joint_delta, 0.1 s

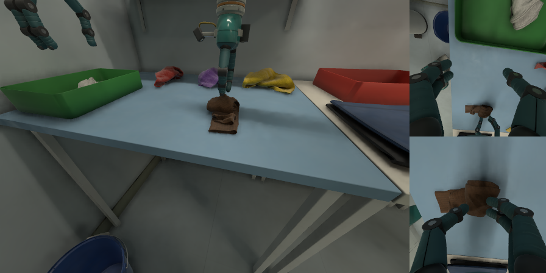R joints 122 65 -109 95 -68 66 -100, 521 -208 71, -8 6 -99, 83 -55 -10, 30, tips 0 -24 145, 12 23 146, -12 23 146. L joints 112 40 -66 56 -92 99 10, 640 126 176, 1 0 -100, 87 -50 0, 90, tips 0 54 145, 12 -53 147, -12 -53 147. Torso joints 411. Base. Head -20 35. Camera 182 -30 176, 77 -28 -58, -34 -94 0

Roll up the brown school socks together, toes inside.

R482501505465525502505501t500500500i500500500m500500500 L500500500500500500500501t500500500i500500500m500500500 B500500500
